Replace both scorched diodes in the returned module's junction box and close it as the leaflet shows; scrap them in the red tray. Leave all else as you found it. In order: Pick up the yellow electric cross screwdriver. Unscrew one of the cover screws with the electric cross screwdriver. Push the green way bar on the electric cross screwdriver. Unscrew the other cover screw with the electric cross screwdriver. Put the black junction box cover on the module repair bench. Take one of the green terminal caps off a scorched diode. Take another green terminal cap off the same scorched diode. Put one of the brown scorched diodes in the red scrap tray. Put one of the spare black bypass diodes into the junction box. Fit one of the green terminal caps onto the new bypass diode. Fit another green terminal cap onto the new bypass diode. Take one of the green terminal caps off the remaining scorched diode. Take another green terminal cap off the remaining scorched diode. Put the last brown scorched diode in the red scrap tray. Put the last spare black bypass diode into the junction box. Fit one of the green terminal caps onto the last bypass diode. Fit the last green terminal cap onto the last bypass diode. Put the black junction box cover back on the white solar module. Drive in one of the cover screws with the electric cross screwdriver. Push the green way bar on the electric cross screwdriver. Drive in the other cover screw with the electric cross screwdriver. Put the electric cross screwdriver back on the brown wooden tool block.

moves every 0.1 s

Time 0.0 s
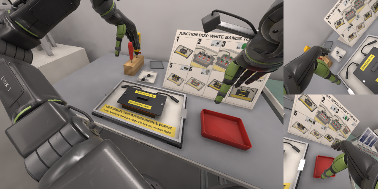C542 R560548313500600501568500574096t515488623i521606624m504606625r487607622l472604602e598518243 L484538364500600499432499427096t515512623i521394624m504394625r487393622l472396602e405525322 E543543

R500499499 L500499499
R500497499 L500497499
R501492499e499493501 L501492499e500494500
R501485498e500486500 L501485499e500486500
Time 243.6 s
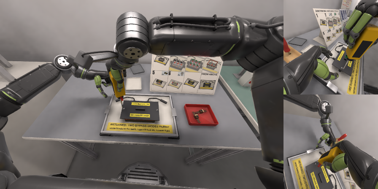C548 R475567328500600500442500582035t525523624i521573626m504571626r488563621l472567609e567523308 L462591340550571450429500430066t515494625i524413626m507413625r490460566l479461560e379568286 E504548

hold
R501499498
hold
Rt500532489
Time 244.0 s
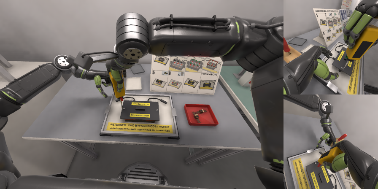C548 R475568328500600499442500582035t525523624i521573626m504571626r488563621l472567609e567523308 L462591340550571450429500430066t515494625i524413626m507413625r490460566l479461560e379568286 E504548

hold
R501491499 L496496495500496501500
R501479499 L487490489500490501500
R500473498t500532489m500490497r500501500 L475483480500481500500
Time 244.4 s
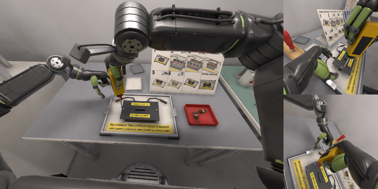C548 R475563328499600499442500582035t526523624i521573626m504571626r488563621l472567609e567522307 L458588337554571455436500423066t515494625i524413626m507413625r490460566l479461560e376566281 E504548

R500475498 L464476472500473499500
R501482498 L457472467500469500500
Rt500532489r500499500 L455470465500468500500
L457471466500469500500
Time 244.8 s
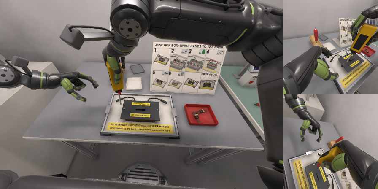C548 R475557328500600500442500581034t528523624i521573626m503570626r488563621l472567609e567519307 L440577325569571484478500402066t515494625i524413626m507413625r490460566l479461560e365549248 E504548

L461473469500471500500e510460418
Rr500501500 L470479476500476500500
L480486484500484500500
L489492491500491500500
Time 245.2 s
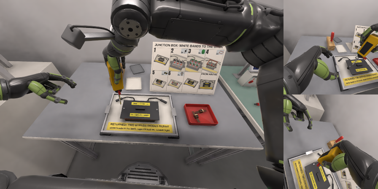C548 R475557329500600499442500581034t528523624i521573626m503570626r488563621l472567609e567519307 L428569318570571507509500400066t515494625i524413626m507413625r490460566l479461560e370535220 E504548

hold
Rr500498500
hold
hold
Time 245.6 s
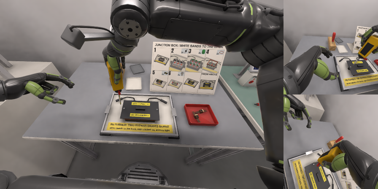C548 R475557328500600499442500581034t528523624i521573626m503570626r488562621l472567609e567519307 L428569317570571508511500401066t515494625i524413626m507413625r490460566l479461560e371534217 E504548

R501498498501500500500r500502500
B500500501
R501498499 B503504507
Rr500498500 B508511520
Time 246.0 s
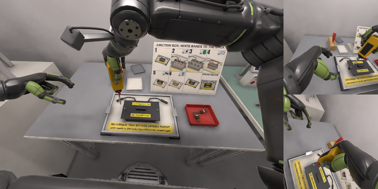C548 R475557329499600501442499582034t529523624i521573626m503570626r488564621l472567609e567519306 L428569317570571508511500401066t515494625i524413626m507413625r490460566l479461560e370534219 E504548

B513520535
B518528548
Rr500502500 L496501502 B522534559
B524538567
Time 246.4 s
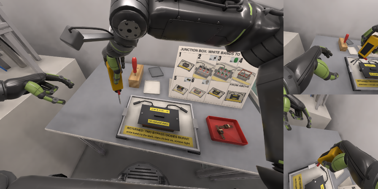C548 R475557329500600500442499581033t529523624i521573626m503570626r488562621l472567609e565519307 L427569317570571508511500401066t515494625i524413626m507413625r490460566l479461560e370534218 E504548

B526541572
Rt497531489r500498499 B526543573
R502497497500500500500 B526542572
R501497497 B524539568
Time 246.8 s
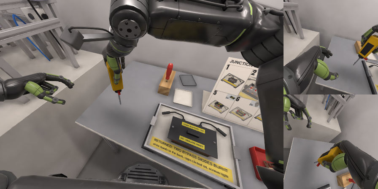C548 R475557328500600500442500581033t528523624i521573626m503570626r488562620l472567609e570519303 L428570317571570508511500401066t515494625i524413626m507413625r490460566l479461560e373534219 E504548

B522535561
B518529550
B514521538
B509513525
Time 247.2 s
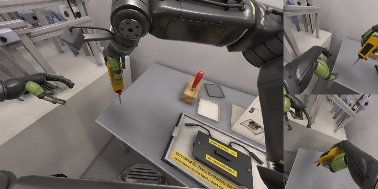C548 R476557328500600500442500581033t528523624i521573626m503570626r487562620l472567609e570519304 L429570317571570508511500401066t515494625i524413626m507413625r490460566l479461560e373534217 E504548

B504506511
hold
hold
hold
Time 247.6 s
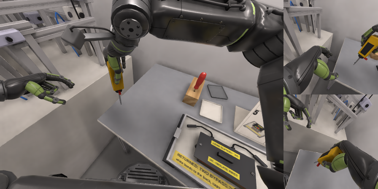C548 R476557328500600500442500582034t528523624i521573626m503570626r487562620l472567609e567519307 L428569317570571508511500401066t515494625i524413626m507413625r490460566l479461560e371534218 E504548

hold
hold
hold
R502498499
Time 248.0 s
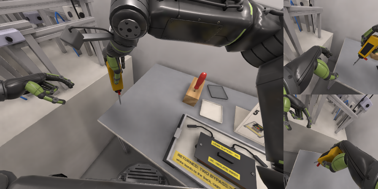C548 R475557328500600500442500582033t528523624i521573626m503570626r487562620l472567609e566519306 L428569317570571508511500401066t515494625i524413626m507413625r490460566l479461560e371534218 E504548

hold
hold
R510498505500498500500
R521498512501496500500
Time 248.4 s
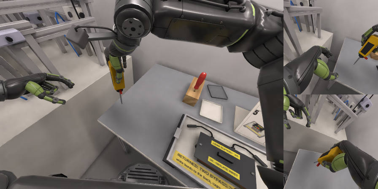C548 R476557329500600500441500581033t528523624i521573626m503570626r487562620l472567609e568520307 L428569317570571508511500401066t515494625i524413626m507413625r490460566l479461560e371534218 E504548

R536498520501495500500
R548498526501494500500
R554498530500494500500
R554498531500494500500e538516489
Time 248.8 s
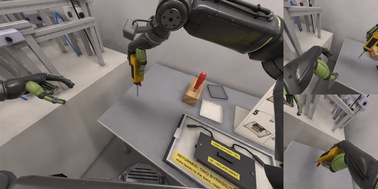C548 R498557342500600501434499575033t528523624i521573626m503570626r487562620l472567609e584527304 L428569317570571508511500401066t515494625i524413626m507413625r490460566l479461560e370534218 E504548

R554498532501494500500e534515488
R554498532501494500500e530516488
R555498532501495500500e524514489
R555498531501495500500e520513490
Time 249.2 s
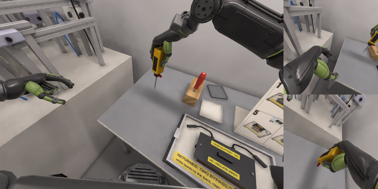C548 R521557356500600502428498569033t528523624i521573626m503570626r487562620l472567609e597534299 L428569317570571508511500401066t515494625i524413626m507413625r490460566l479461560e371534218 E504548

R555498531501494499500e515512492
R555498531501494499500e510508494
R555498531501494500500
R556497530502494500500
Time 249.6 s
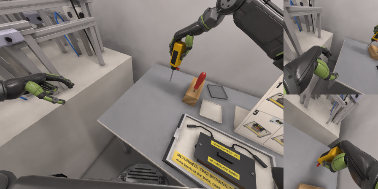C548 R544557370499600503422498562033t528523624i521573626m503570626r487562620l472567609e601538297 L427569317570571508511500401066t515494625i524413626m507413625r490460566l479461560e370534217 E504548

R559498522502494499500
R561499512501494499500
R563499503501494500500
R562499497501494500500e509499492
